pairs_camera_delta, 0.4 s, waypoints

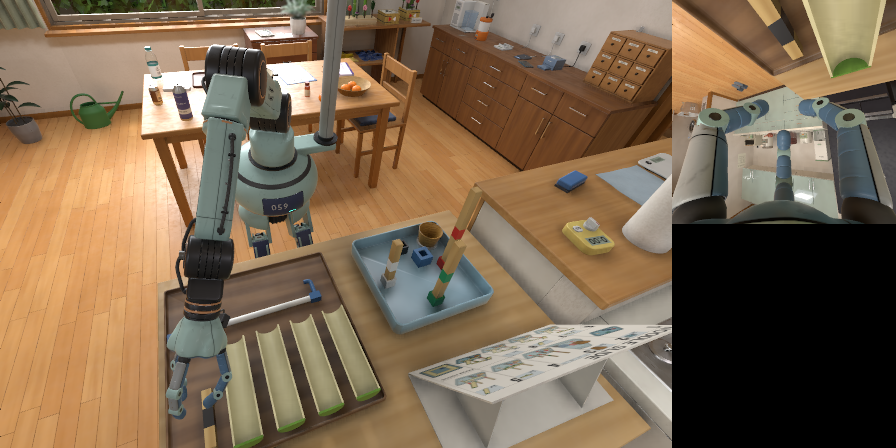R -252 306 572, -13 99 1, 79 11 -60, 40, tips 0 -28 146, 24 14 147, -25 14 146. Base. Camera 773, 5 -72 -70

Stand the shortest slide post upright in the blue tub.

position x=-55 y=+15 z=+38 rotation rx=+18.1 ry=-18.4 rz=-0.7 grip=-1 thumb thumb_x=+0 thumb_y=+0 thumb_z=+0 index index_x=+0 index_y=+0 index_z=+0 middle middle_x=+1 middle_y=+0 middle_z=+0 | base forward=+0 left=+0 turn_left=+0.0
